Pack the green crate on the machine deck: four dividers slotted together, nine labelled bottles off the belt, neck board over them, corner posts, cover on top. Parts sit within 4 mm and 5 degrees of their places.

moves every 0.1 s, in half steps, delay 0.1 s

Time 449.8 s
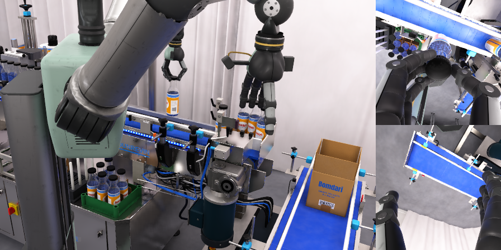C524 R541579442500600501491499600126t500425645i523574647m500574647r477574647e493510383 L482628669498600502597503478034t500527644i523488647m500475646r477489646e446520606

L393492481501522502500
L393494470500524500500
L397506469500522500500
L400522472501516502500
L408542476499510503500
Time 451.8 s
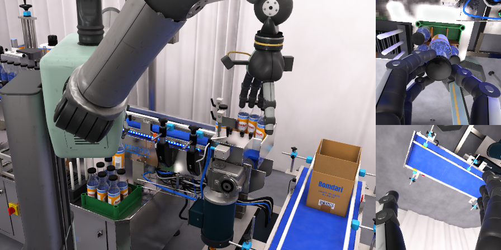C524 R541579442501600501491499600126t500425645i523574647m500574647r477574647e493510383 L419703659496600503589505455034t500527644i523488647m500475646r477489646e423559623

L513558494508500510500
L508538493505500509500
L503520495504500505500
hold
L499498498
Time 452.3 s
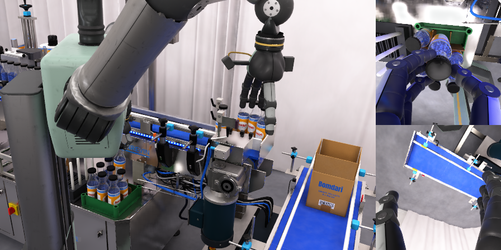C524 R541579442500600501491499600126t500425645i523574647m500574647r477574647e493510383 L421716658489599507589513456034t500527644i523488647m500475646r477489646e428573625

hold
hold
hold
hold
hold
L499502498502500499500
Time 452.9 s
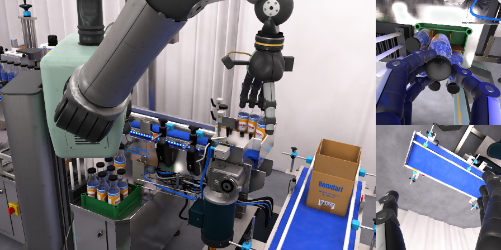C524 R541579442500600501491499600126t500425645i523574647m500574647r477574647e493510383 L421716658489599508589513456034t500527644i523488647m500475646r477489646e428573625

L500508500504500499500
L500514500
L499516498502500499500
L501512497t500478492i500513494m500515495
L503508497
